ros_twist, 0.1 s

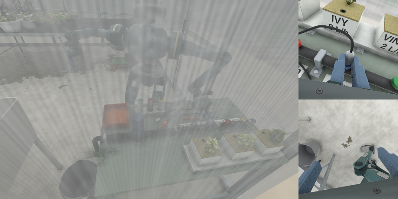R 170 -519 130, 0 0 -100, -100 0 0, 110. L 438 485 69, 71 51 -48, 58 -81 -1, 13. Base. Camera 1053 250 644, -76 -15 -63, -24 97 6

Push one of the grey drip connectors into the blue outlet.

right_twist: {linear: {x: 0.000, y: 0.000, z: 0.000}, angular: {x: 0.00, y: 0.00, z: 0.00}}
right_gripper: {position: 0.110}
left_twist: {linear: {x: -0.003, y: -0.003, z: -0.005}, angular: {x: 0.00, y: 0.00, z: 0.00}}
left_gripper: {position: 0.000}
cmd_vel: {linear: {x: 0.000, y: 0.000}, angular: {z: 0.00}}
